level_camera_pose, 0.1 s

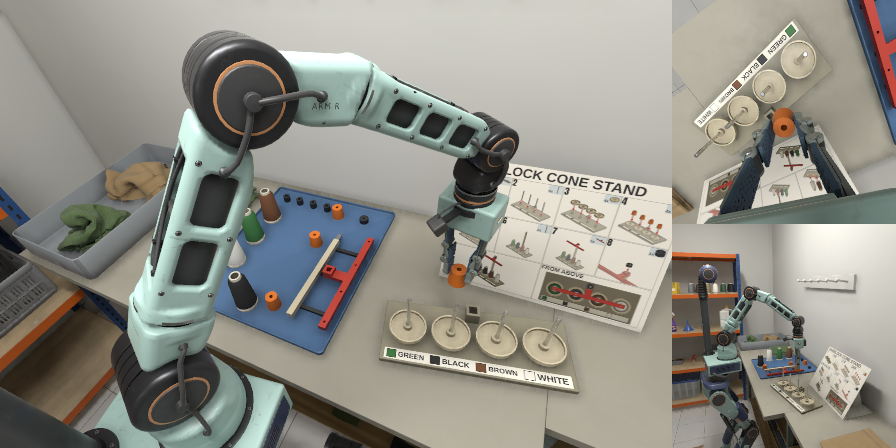R 179 573 456, -1 100 0, -77 0 64, 31. Base. Camera 757, -8 68 73, 99 11 0
R545643364499600500423500564031 B500500500

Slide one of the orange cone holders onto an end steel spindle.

R557642357500600500425500566026
